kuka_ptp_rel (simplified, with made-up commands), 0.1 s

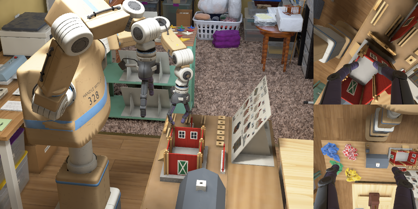R joints 158 18 -126 93 -84 61 57, 336 -234 535, 0 0 -100, 0 100 0, 126, tips 0 -74 146, 0 74 147. L joints 99 38 -118 98 -65 10 7, 375 283 175, -9 -9 -99, 78 61 -12, 34, tips 0 26 146, 0 -25 146. Torso joints 621. Base. Camera 574 -1473 1181, -15 87 -46, 99 16 -1

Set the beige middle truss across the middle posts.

R: PTP_REL {A1 0.15, A2 -0.19, A3 -0.20, A4 -0.27, A5 -0.14, A6 0.23, A7 -0.35}
L: PTP_REL {A1 1.07, A2 0.55, A3 -1.64, A4 -0.48, A5 1.33, A6 1.22, A7 3.40}
L: GRIP(34.9)
SET_torso({t1 -1.1})
